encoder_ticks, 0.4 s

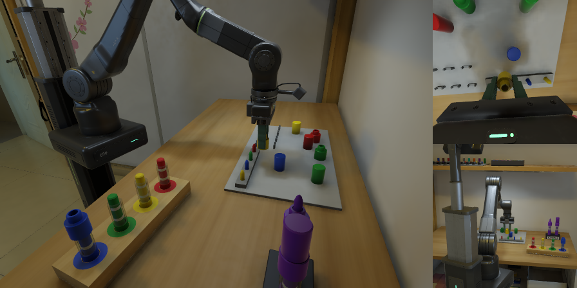R joints -19 56 61 0 63 3, 675 147 77, 1 0 -100, 29 -96 0, 31. Torso joints 404. Base. Camera 934 -409 370, -55 71 -44, 81 59 -5
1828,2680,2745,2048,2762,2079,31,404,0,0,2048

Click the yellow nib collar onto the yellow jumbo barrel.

1905,2591,2835,2047,2763,2003,20,404,0,0,2048
